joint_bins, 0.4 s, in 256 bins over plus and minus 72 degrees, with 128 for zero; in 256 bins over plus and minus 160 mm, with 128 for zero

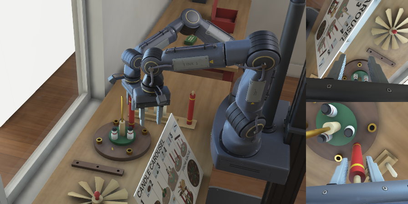R joints -10 66 37 69 -54 74 -168, 534 49 905, 1 0 -100, 70 -72 1, 36. L joints 41 0 29 100 -20 77 -68, 363 359 1087, 0 0 -100, 87 50 0, 44. Torso joints 514. Base. Camera 98 1337 1873, 21 -79 -57, -96 -29 4

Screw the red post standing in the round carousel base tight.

128 128 128 128 128 128 127 0 128 128 128 128 128 128 128 103 128 128 128 128
